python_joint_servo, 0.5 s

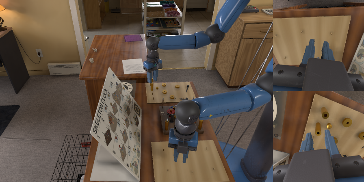R joints 0 18 71 0 -89 60, 545 -214 84, 0 0 -100, -87 -50 0, 30. L joints 17 11 82 0 -93 60, 488 340 91, 0 0 -100, 97 -22 0, 20. Torso joints 818. Base. Camera 644 834 752, 0 -81 -58, -100 2 -2
right.servo_j([-0.004, 0.318, 1.238, 0.001, -1.560, 1.050])
right.gripper.move(0.030)
left.servo_j([0.296, 0.193, 1.437, 0.000, -1.627, 1.048])
left.gripper.move(0.020)
torso.move(0.818)
base.move(0.000, 0.000, 0.000)

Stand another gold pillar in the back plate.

right.servo_j([-0.001, 0.324, 1.217, 0.000, -1.545, 1.046])
